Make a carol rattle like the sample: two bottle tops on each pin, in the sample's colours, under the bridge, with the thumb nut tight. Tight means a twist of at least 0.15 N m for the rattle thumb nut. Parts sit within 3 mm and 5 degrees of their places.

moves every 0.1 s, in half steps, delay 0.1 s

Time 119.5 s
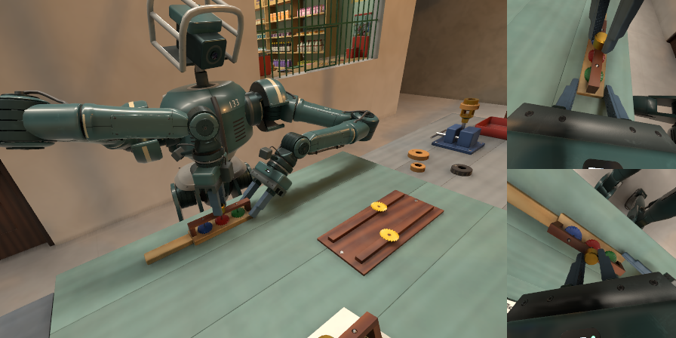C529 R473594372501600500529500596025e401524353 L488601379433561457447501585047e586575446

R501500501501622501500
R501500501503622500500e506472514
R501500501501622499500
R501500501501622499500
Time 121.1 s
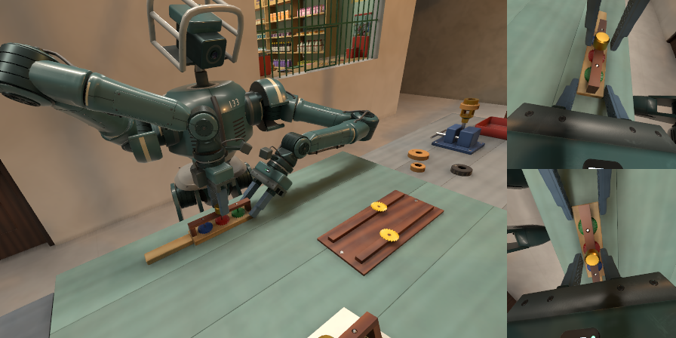C529 R473594372500600500559500419033e405507363 L488601379433561457446500584047e586575446

R500500500500492500500
R500500500500452500500
R499500499500410500500
R499500499500390500500e488528480
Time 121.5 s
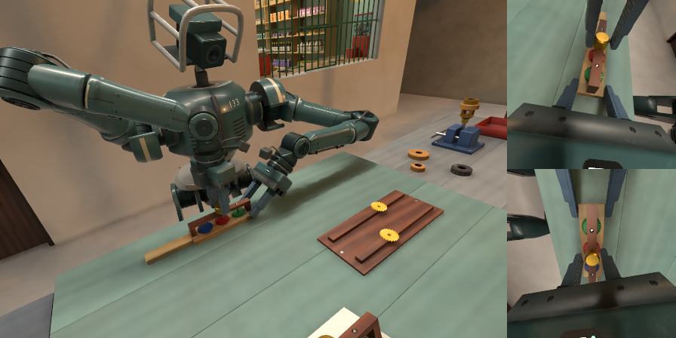C529 R473594372500600500576500435033e404509362 L488601379433561457446500584047e586575446

R500500500499386499500
R500500500499384499500
R500502500499384501500
R500500500499386501500e498526484
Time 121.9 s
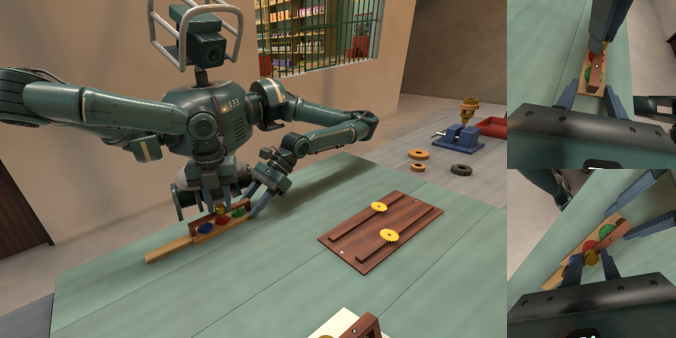C529 R473594372500600500599500512033e402515358 L488601379433561457446500584047e586575446

R500500500499386501500
R499500499500384500500
R500502500500384500500e497524489
R500500500499384501500
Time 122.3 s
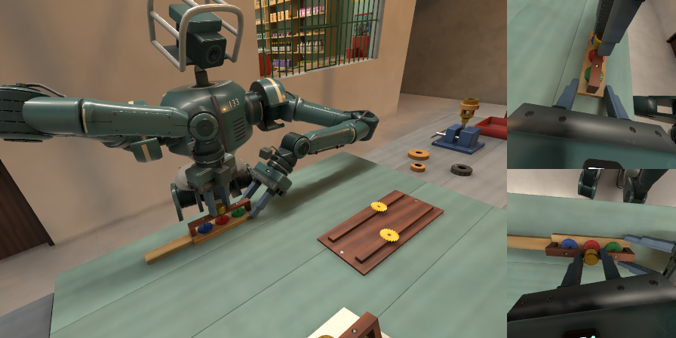C529 R473594372500600500557500582033e401521354 L488601379433561457446500584047e586575446

R500500500499384501500
R500500500500386500500
R500500500500386500500e497520492
R500500500500384500500
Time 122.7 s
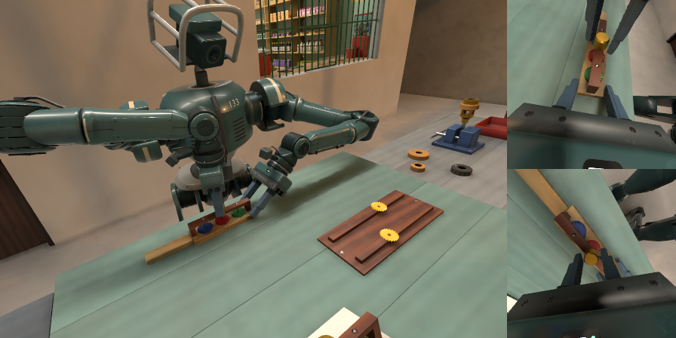C529 R473594372500600500477500597033e401527352 L488601379433561457446500584047e586575446

R500500500499384501500
R500500500499384501500e500516494
R500500500500384500500
R500500500500386500500
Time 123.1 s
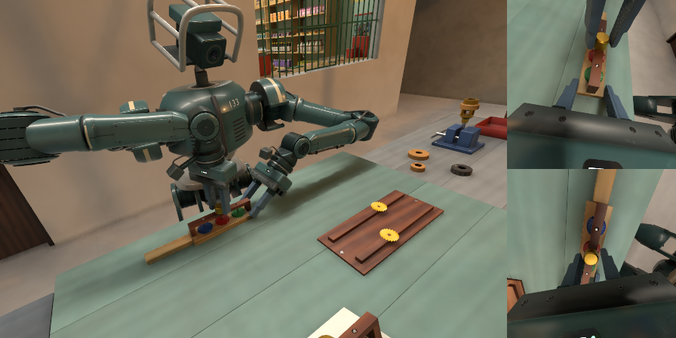C529 R473594372500600500412500547033e401531351 L488601379433561457446500584047e586575446

R500500500499394501500
R500500500499432501500
R500500500500472500500
hold
